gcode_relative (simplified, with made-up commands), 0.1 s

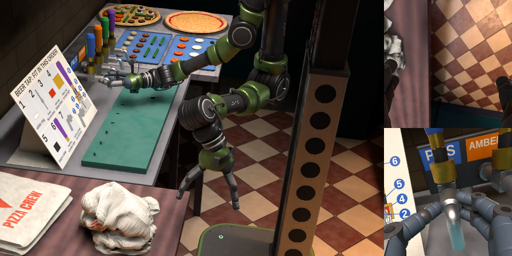R 652 -168 82, 99 -5 -9, -6 -99 -11, 16, tips 0 -15 143, 12 18 145, -12 17 147. L 179 516 111, 10 17 -98, -99 -1 -10, 126, tips 0 75 145, 12 -74 147, -12 -74 147. Base. Camera 107 1697 994, 9 -86 -50, -99 -14 6

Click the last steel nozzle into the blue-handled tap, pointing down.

T1 G91 G1 X-1.7 Y-0.1 Z0.2 A0.0 B0.0 C0.0 S1.1
M100 (base) 0.3 0.0 0.0
